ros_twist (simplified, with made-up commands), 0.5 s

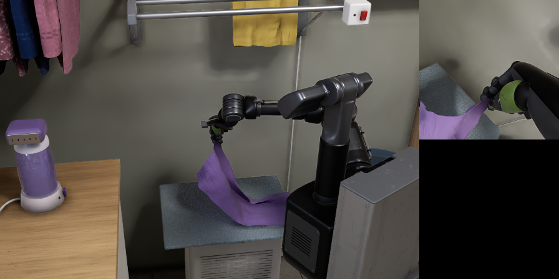R 584 -83 303, 7 -3 -100, 93 -36 7, 0, tips 5 49 109, 24 48 108, 9 57 117, -12 48 55, -26 46 51. Camera -578 814 1149, 70 -52 -50, -60 -80 -1

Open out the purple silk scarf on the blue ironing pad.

twist: {linear: {x: 0.065, y: 0.051, z: -0.048}, angular: {x: -0.01, y: -0.06, z: 0.18}}
gripper: {position: 0.000}
thumb: {thumb_x: 0.000, thumb_y: 0.000, thumb_z: 0.000}
index: {index_x: 0.000, index_y: 0.000, index_z: 0.000}
middle: {middle_x: 0.000, middle_y: 0.000, middle_z: 0.000}
ring: {ring_x: 0.000, ring_y: 0.000, ring_z: 0.000}
little: {little_x: 0.000, little_y: 0.000, little_z: 0.000}
